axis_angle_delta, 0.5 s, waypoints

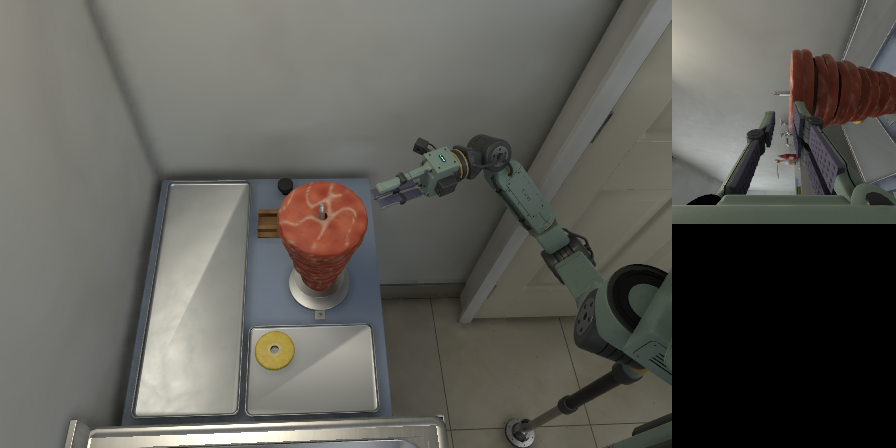R 688 60 285, 37 93 2, 2 2 -100, 22. Base. Camera 388 591 1089, 33 -43 -84, -75 -66 4

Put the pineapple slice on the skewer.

position: -6.7 4.3 -2.3; rotation: -0.75 -0.59 0.31 19.3; gripper: 6.8
base: 0.0 0.0 0.0
